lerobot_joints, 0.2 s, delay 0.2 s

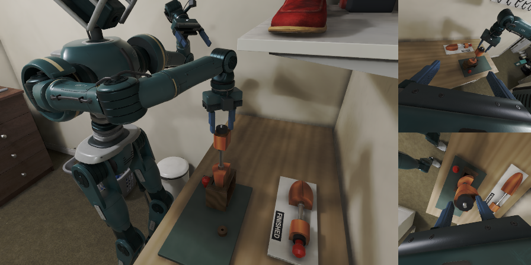R joints 97 11 -88 81 -84 94 -63, 473 9 315, 1 0 -100, 72 69 0, 51. L joints 2 71 73 144 -61 96 32, 257 285 509, 72 -41 -56, -44 -89 10, 110. Torso joints 481. Base. Camera 698 -606 686, -38 77 -51, 90 43 -3
{"right_j1.pos": 97.5, "right_j2.pos": 10.8, "right_j3.pos": -87.9, "right_j4.pos": 81.5, "right_j5.pos": -83.6, "right_j6.pos": 94.5, "right_j7.pos": -62.6, "right_grip.pos": 47, "left_j1.pos": 1.6, "left_j2.pos": 71.4, "left_j3.pos": 73.0, "left_j4.pos": 143.7, "left_j5.pos": -61.1, "left_j6.pos": 95.9, "left_j7.pos": 32.4, "left_grip.pos": 100, "t1.pos": 481.3, "forward.pos": 0.0, "left.pos": 0.0, "turn_left.pos": 0.0}

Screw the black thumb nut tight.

{"right_j1.pos": 96.1, "right_j2.pos": 10.9, "right_j3.pos": -86.0, "right_j4.pos": 81.5, "right_j5.pos": -85.0, "right_j6.pos": 95.6, "right_j7.pos": -113.7, "right_grip.pos": 47, "left_j1.pos": 1.6, "left_j2.pos": 71.4, "left_j3.pos": 73.0, "left_j4.pos": 143.7, "left_j5.pos": -61.1, "left_j6.pos": 95.9, "left_j7.pos": 32.4, "left_grip.pos": 100, "t1.pos": 481.3, "forward.pos": 0.0, "left.pos": 0.0, "turn_left.pos": 0.0}
